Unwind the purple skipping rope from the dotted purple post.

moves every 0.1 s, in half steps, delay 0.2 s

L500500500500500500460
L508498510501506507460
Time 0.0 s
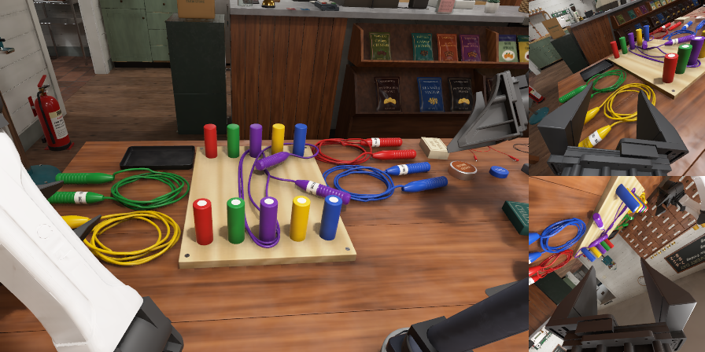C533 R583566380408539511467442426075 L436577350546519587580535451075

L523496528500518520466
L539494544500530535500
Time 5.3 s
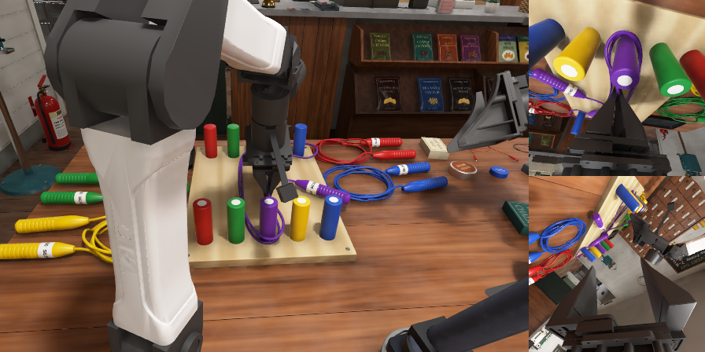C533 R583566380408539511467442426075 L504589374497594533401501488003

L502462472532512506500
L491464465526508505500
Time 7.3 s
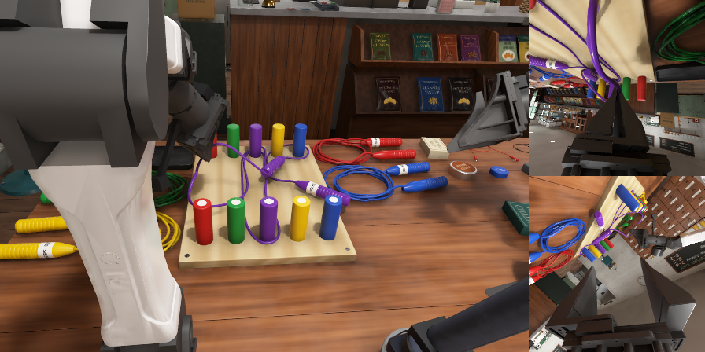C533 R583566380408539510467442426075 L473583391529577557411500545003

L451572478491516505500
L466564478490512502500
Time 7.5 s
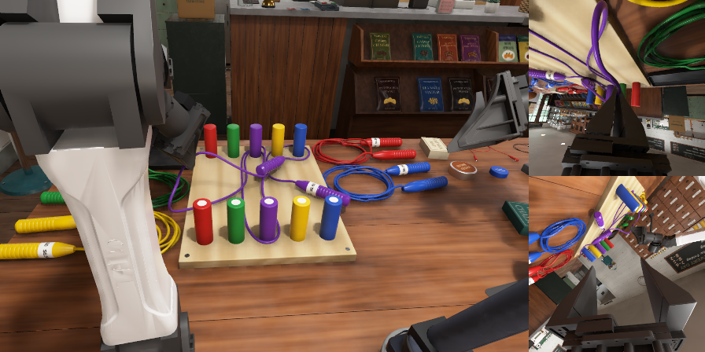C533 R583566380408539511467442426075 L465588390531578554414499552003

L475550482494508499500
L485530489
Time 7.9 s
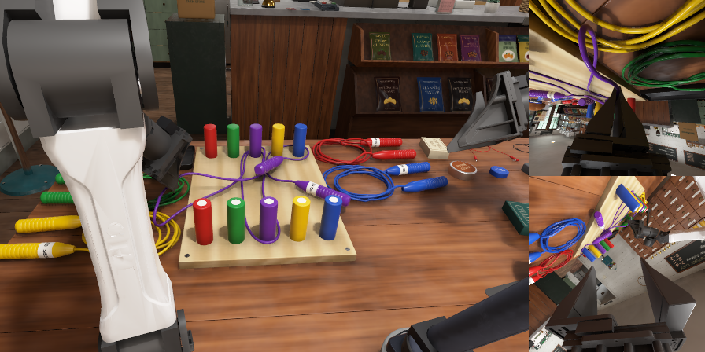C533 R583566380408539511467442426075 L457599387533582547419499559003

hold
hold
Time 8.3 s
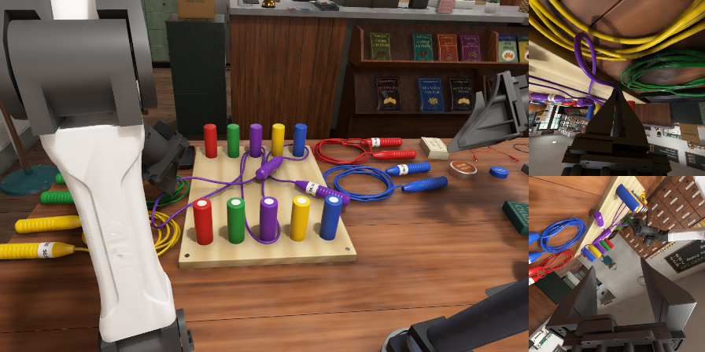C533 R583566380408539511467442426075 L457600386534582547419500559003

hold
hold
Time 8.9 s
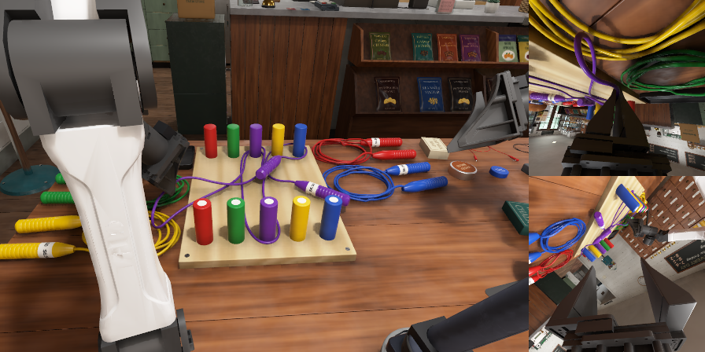C533 R583566380408539511467442426075 L457600386534582547419500559003

hold
hold
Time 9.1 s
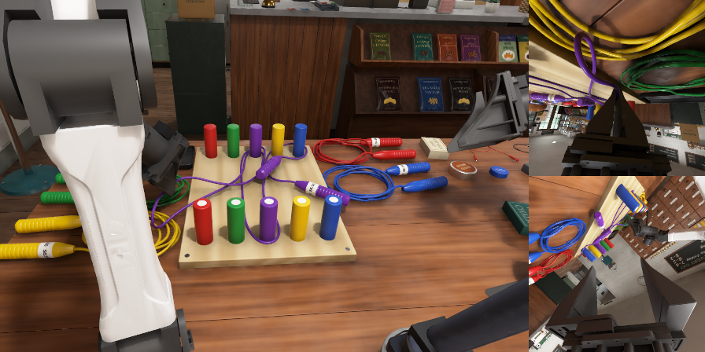C533 R583566380408539511467442426075 L457600386534582547419500559003

hold
hold
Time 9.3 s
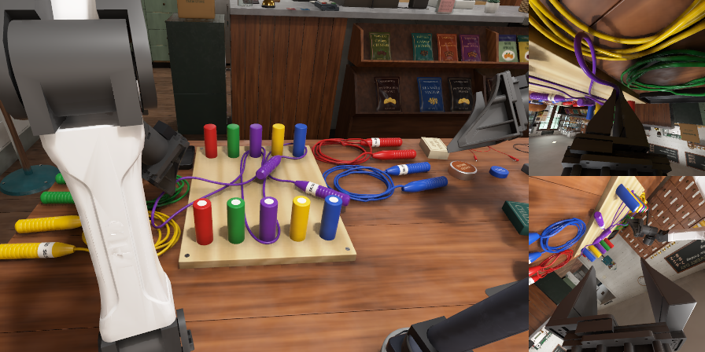C533 R583566380408539511467442426075 L457600386534582547419500559003

hold
hold
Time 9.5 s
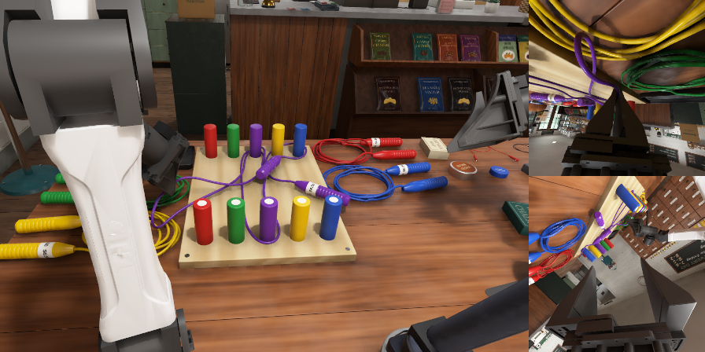C533 R583566380408539511467442426075 L457600386534582547419500559003

hold
hold
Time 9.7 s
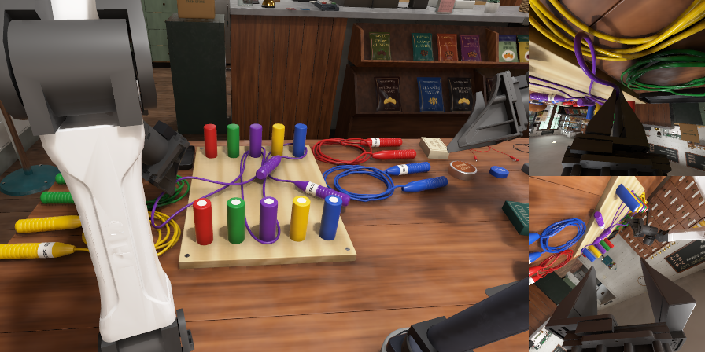C533 R583566380408539511467442426075 L457600386534582547419500559003

hold
hold
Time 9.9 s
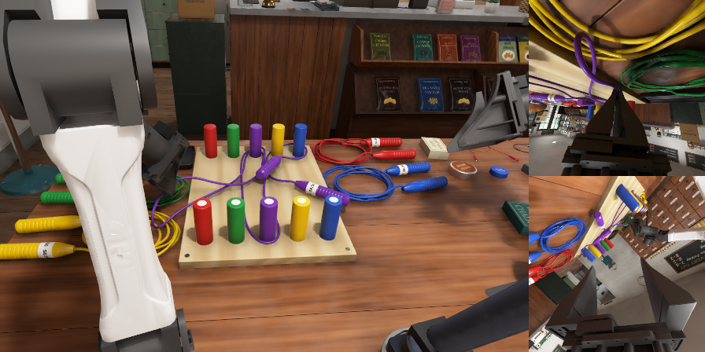C533 R583566380408539511467442426075 L457600386534582547419500559003

hold
hold
L498506499
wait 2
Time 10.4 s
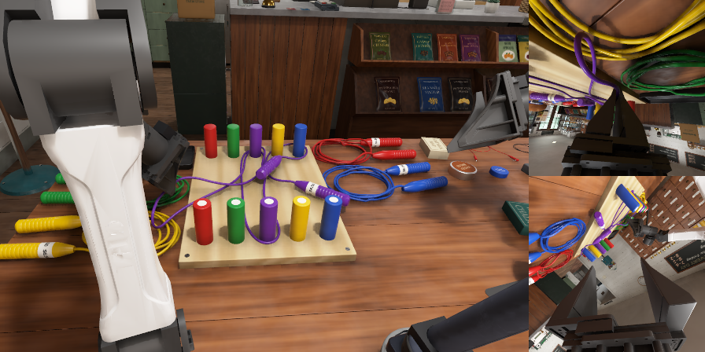C533 R583566380408539511467442426075 L457600386534582547419500559003

L498506499498500499527
hold
hold
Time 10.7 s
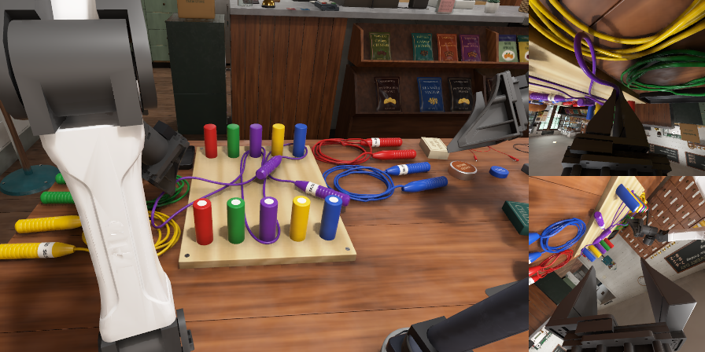C533 R583566380408539511467442426075 L457600386534582547419500559003

hold
L498494499
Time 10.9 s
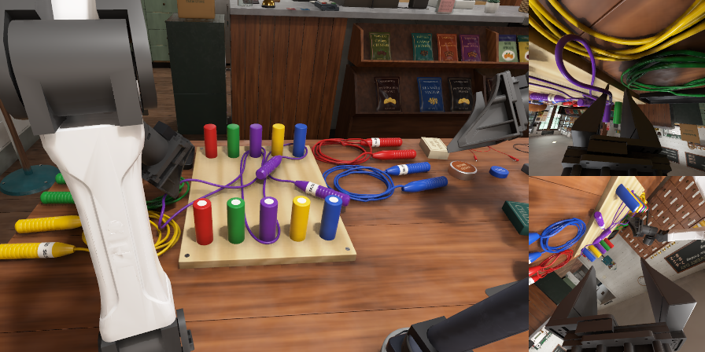C533 R583566380408539511467442426075 L457601386534582546419500559030

L498468499
L503444499500498500500
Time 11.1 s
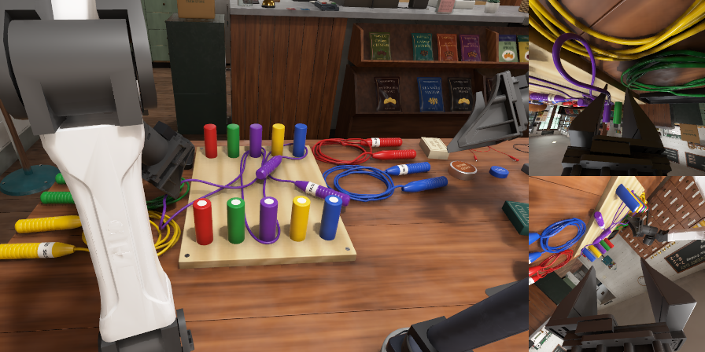C533 R583566380408539511467442426075 L457601386534582546419500559030

L513432501501494503500
L531438499498486504500
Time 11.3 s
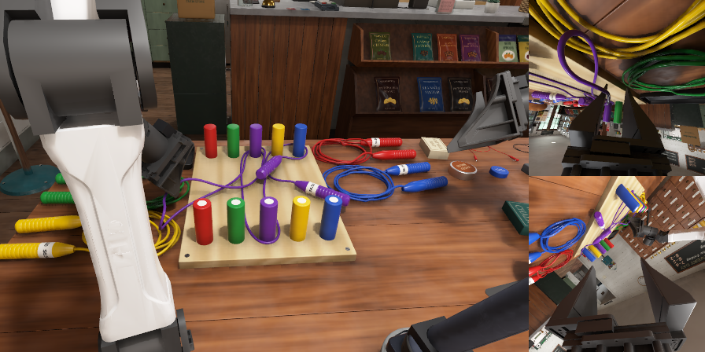C533 R583566380408539511467442426075 L457598386535583545419502559030

L562456495491474505500
L589472487484460506500
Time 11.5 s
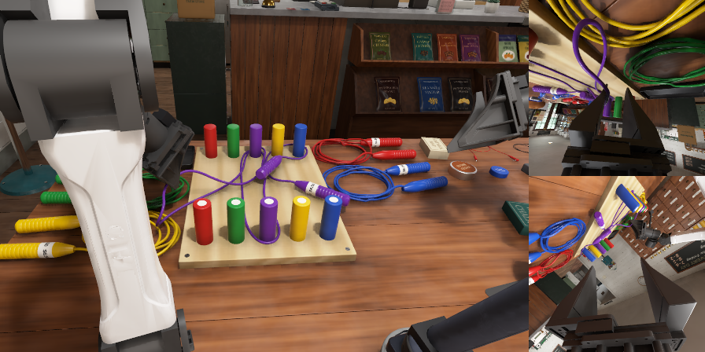C533 R583566380408539511467442426075 L458593385533583545418501557030

L605480481480452506500
L611488473478450505500
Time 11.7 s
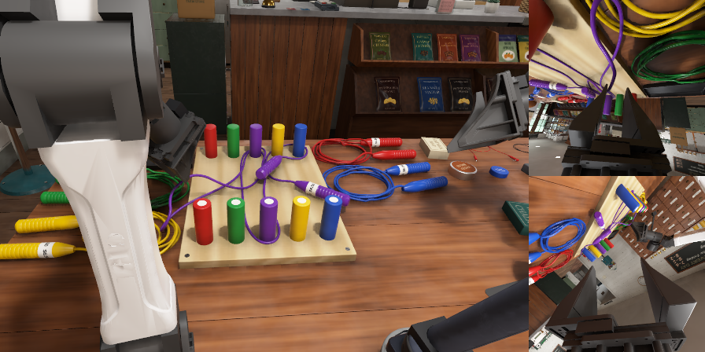C533 R583566380408539511467442426075 L465589385527585545413502548030

L615490468476448505500
L615486473478450505500
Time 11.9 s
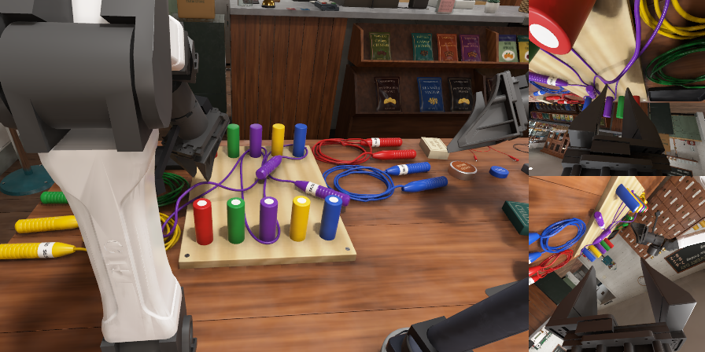C533 R583566380408539511467442426075 L476588383518589542406503533030

L615486479480450506500
L602498482480454506500
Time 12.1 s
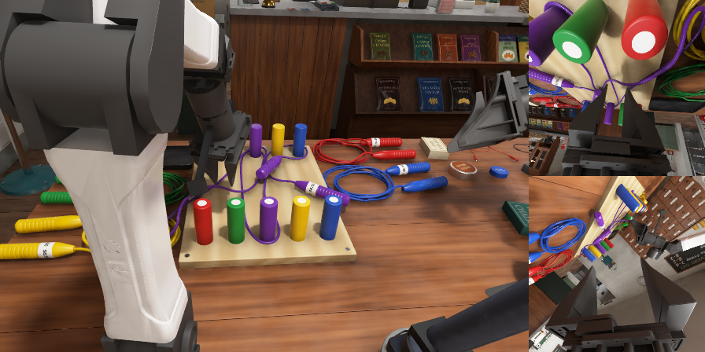C533 R583566380408539511467442426075 L484588380512592538402504521030

L577514484482464505500
L552530491488476503500
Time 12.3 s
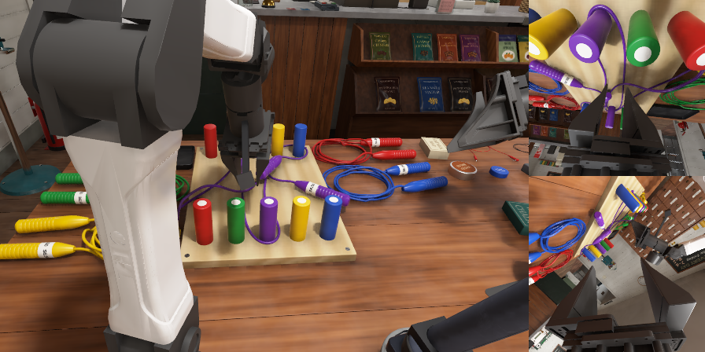C533 R583566380408539511467442426075 L498586378502595533400503499030

L528544495
L513544499
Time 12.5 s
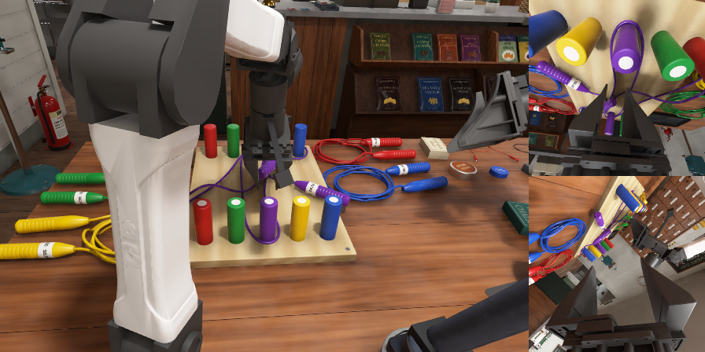C533 R583566380408539511467442426075 L504588376498596527401501488030

L503532499
L501518498
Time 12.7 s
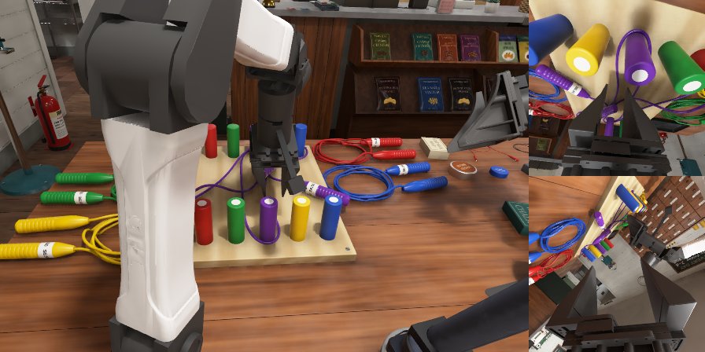C533 R583566380408539511467442426075 L507591376497596526401501485030

hold
hold
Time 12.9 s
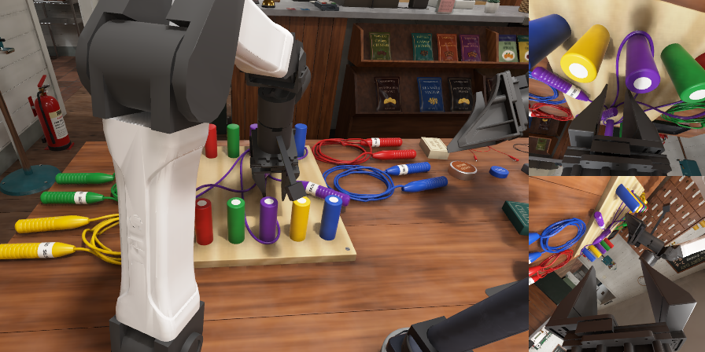C533 R583566380408539511467442426075 L507593376497596527401501485030

L501524498
L501540498
L499548497
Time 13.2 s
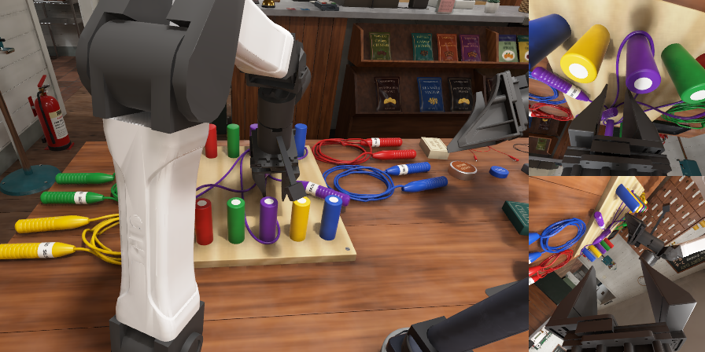C533 R583566380408539511467442426075 L507593376497596527401501485030

L499546497
L501540498
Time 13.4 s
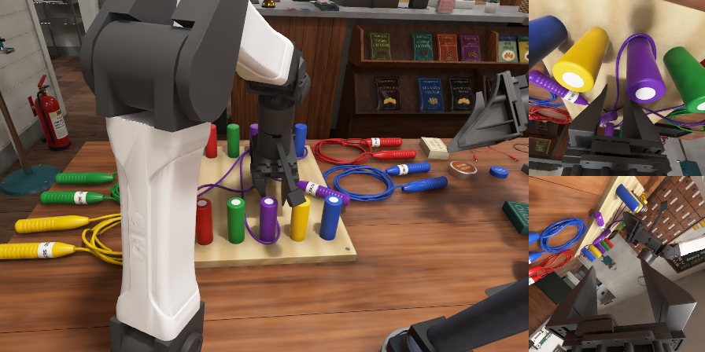C533 R583566380408539511467442426075 L507597376497596526401501485030

L500534500
hold
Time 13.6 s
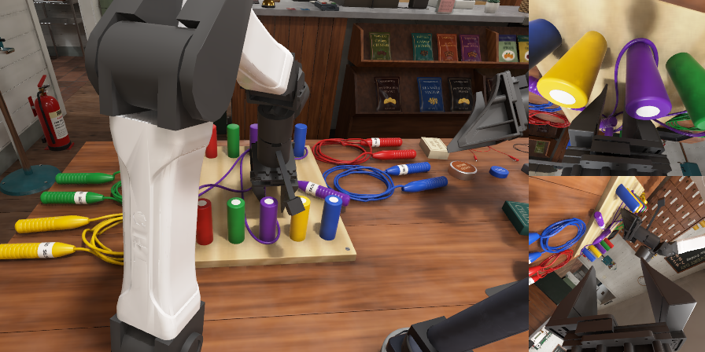C533 R583566380408539511467442426075 L507601376497596526401501485030

L499514497
hold
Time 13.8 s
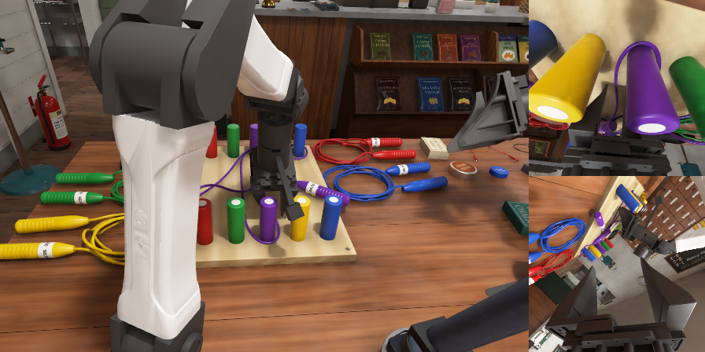C533 R583566380408539511467442426075 L507603376497596526401501485030

hold
L499510497497498503470
hold
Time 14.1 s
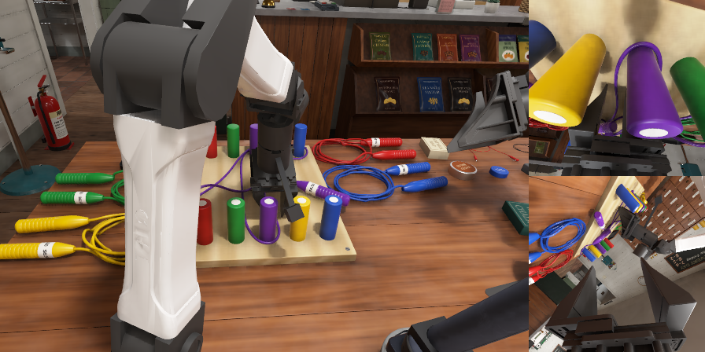C533 R583566380408539511467442426075 L507603376497596526401501485030

hold
L507508499499500497500
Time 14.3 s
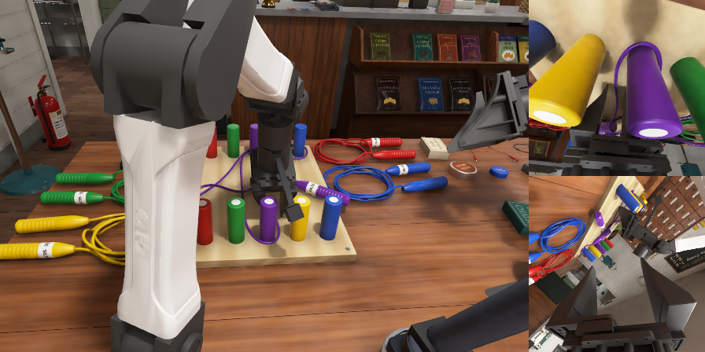C533 R583566380408539511467442426075 L507603376496596526401500485017

hold
hold
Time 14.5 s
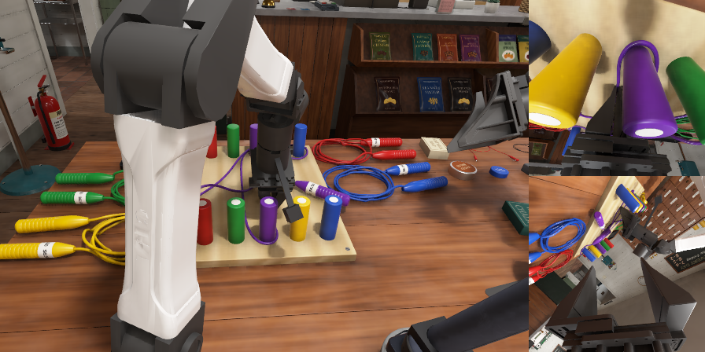C533 R583566380408539511467442426075 L506603376495596526401499485004

L506488496503506499500
L505466494507512499500
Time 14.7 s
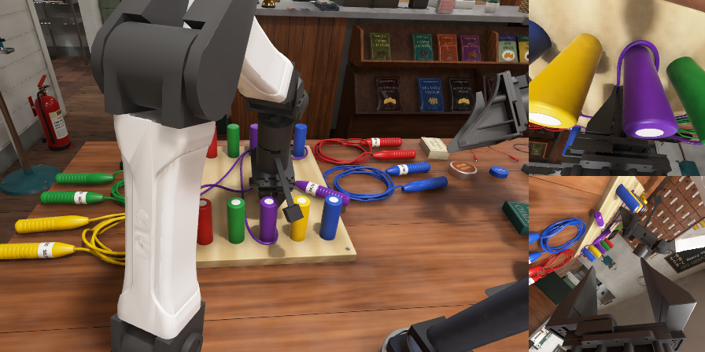C533 R583566380408539511467442426075 L506603376495596526401499485004

L505438489512520499500
L504416486518522499500
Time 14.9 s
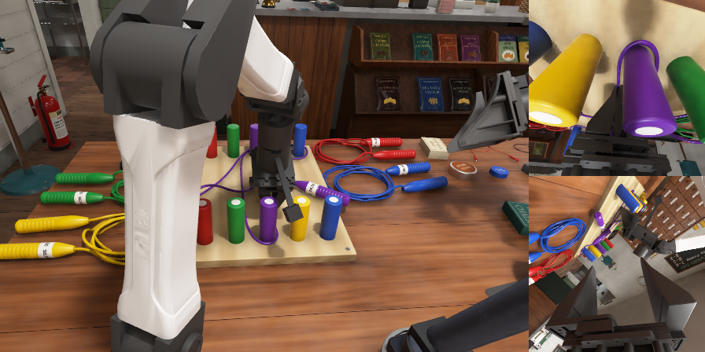C533 R583566380408539511467442426075 L506602376496596527401499486004

L505410480526516501500
L502416477532508501500
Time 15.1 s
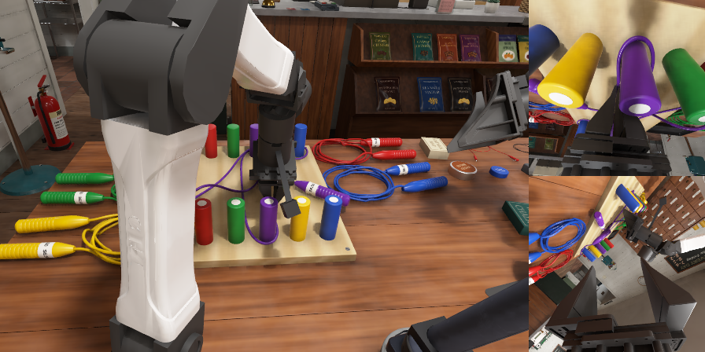C533 R583566380408539511467442426075 L506596375498595531400500493004

L497428468536502503500
L491438465536500503500
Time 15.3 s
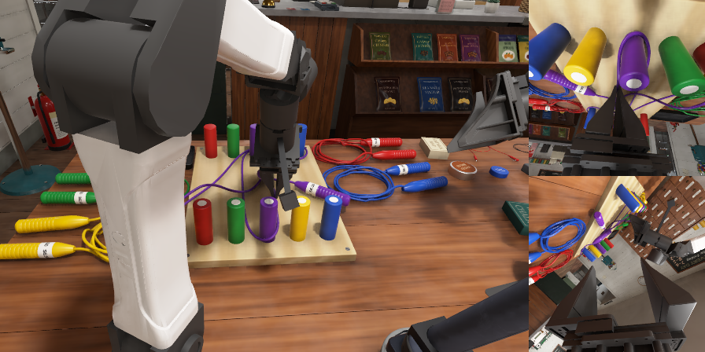C533 R583566380408539511467442426075 L507588374500592540400501497003

L483448455530500502500
L475458449521500503500
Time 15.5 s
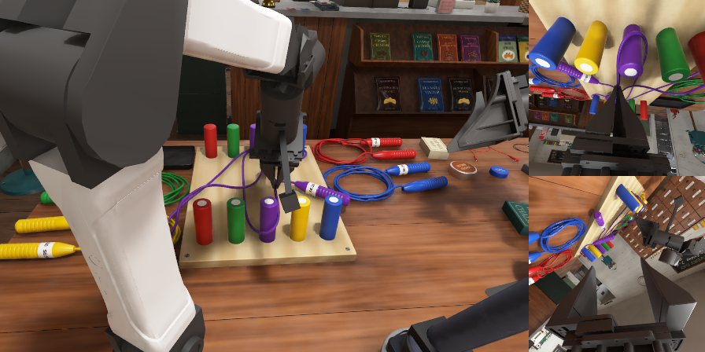C533 R583566380408539511467442426075 L507581372499585552400501497003

L470474465514500502500
L469490495513502501500
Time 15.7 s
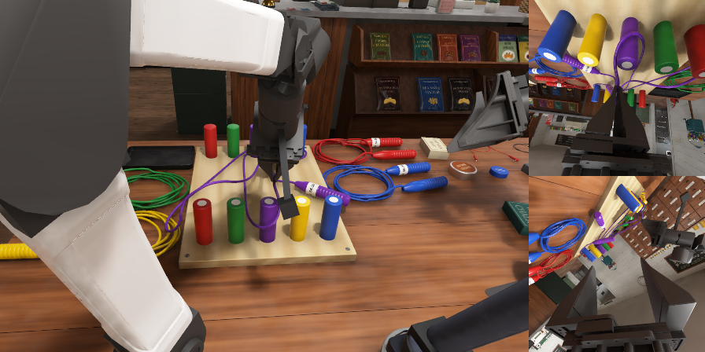C533 R583566380408539511467442426075 L505576369499579561400501497003

L474504539512502503500
L479510576513504501500
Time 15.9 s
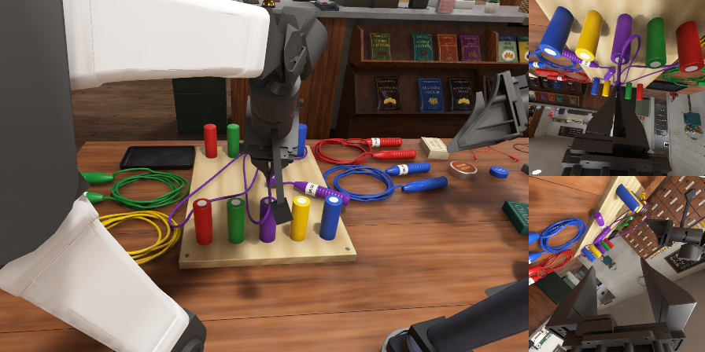C533 R583566380408539511467442426075 L503573367499576565400501497003

L489512598511510500500
L496514601504520500500
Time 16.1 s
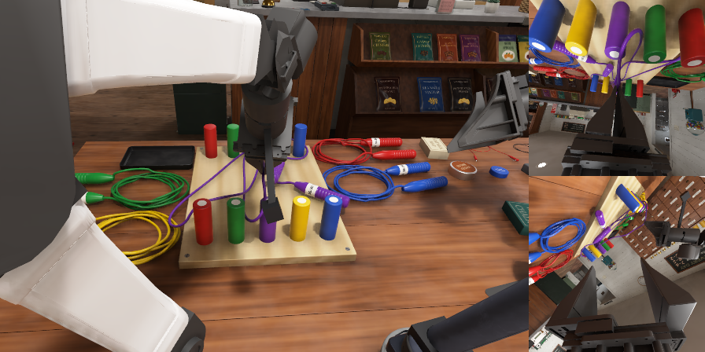C533 R583566380408539511467442426075 L500573372499573568400500498003

L488510586502524501500
L469508565503522499500
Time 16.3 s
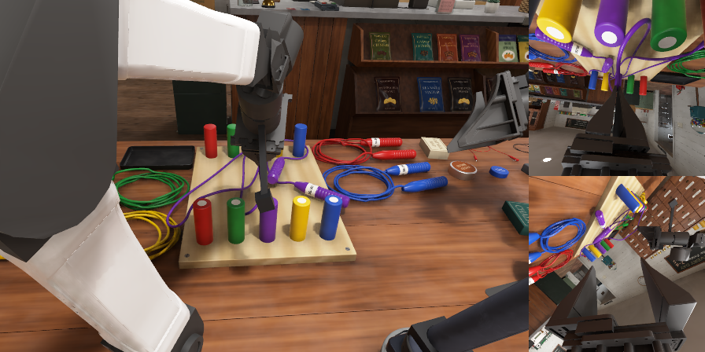C533 R583566380408539511467442426075 L500575381501571570400500502003

L436510539504524500500
L413516522503528499500
